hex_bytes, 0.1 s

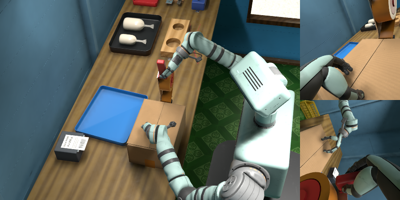R -2 1260 1312, -59 80 9, -42 -21 -88, 17, tips 7 23 104, 17 50 104, 5 56 106. L -58 1426 1117, 21 93 31, 73 6 -68, 50, tips 13 -8 104, 18 -70 106, 4 -71 105. Base. Camera 1585, -4 73 68, 100 5 0

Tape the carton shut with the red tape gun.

8128827F987F7F6752F8880E80180280080080080080080080080080080080080062D800800800800800800800800800800800800
